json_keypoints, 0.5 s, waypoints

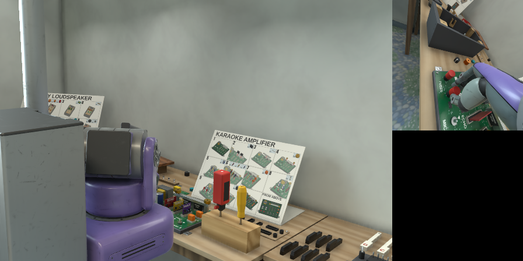R 482 413 54, -2 -1 -100, 65 76 -2, 13, tips 14 33 122, 24 61 122, 6 61 123, -8 28 66, -16 31 57. Base. Camera -525 -779 646, 72 67 -21, 68 -73 3
{"arm": {"points": [484.5, 414.2, 174.0, 471.5, 400.8, 54.3, 492.6, 425.6, 53.7], "thumb": [14.5, 33.1, 121.7], "index": [24.4, 60.7, 122.4], "middle": [6.2, 60.6, 122.6], "ring": [-8.0, 28.0, 65.7], "little": [-16.5, 30.6, 56.8]}, "base": [0.0, 0.0, 0.000]}

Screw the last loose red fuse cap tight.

{"arm": {"points": [483.3, 414.2, 174.2, 472.1, 415.5, 54.3, 491.9, 412.6, 54.1], "thumb": [16.6, 48.5, 115.9], "index": [22.9, 54.0, 120.6], "middle": [5.5, 53.2, 119.1], "ring": [-8.2, 28.2, 64.3], "little": [-15.8, 30.7, 57.1]}, "base": [-0.1, -0.5, 0.000]}
